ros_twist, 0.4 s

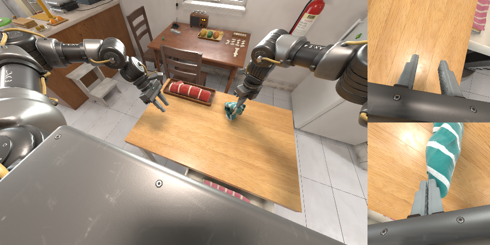R 613 -87 1037, 0 0 -100, 72 -69 0, 2. L 445 259 1052, 0 -57 -82, -100 -7 5, 34. Base. Camera 115 26 1521, 50 20 -84, 37 -93 0

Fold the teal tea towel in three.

right_twist: {linear: {x: -0.015, y: 0.016, z: 0.161}, angular: {x: 0.04, y: 0.00, z: -0.47}}
right_gripper: {position: 0.000}
left_twist: {linear: {x: 0.000, y: 0.000, z: 0.000}, angular: {x: 0.00, y: 0.00, z: 0.00}}
left_gripper: {position: 0.034}
cmd_vel: {linear: {x: 0.000, y: 0.000}, angular: {z: 0.000}}
